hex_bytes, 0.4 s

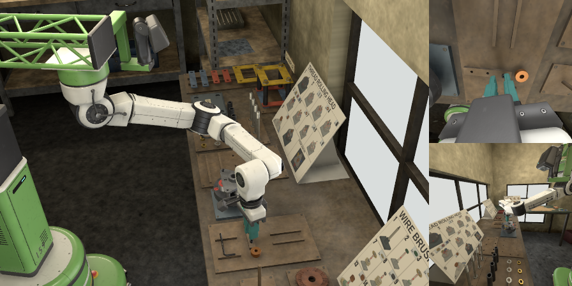R 57 1105 1071, 0 100 0, 41 0 -91, 18. Base. Camera 1962, -3 58 81, 100 5 0

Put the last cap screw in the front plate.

7DF842837800800800CE4800800800
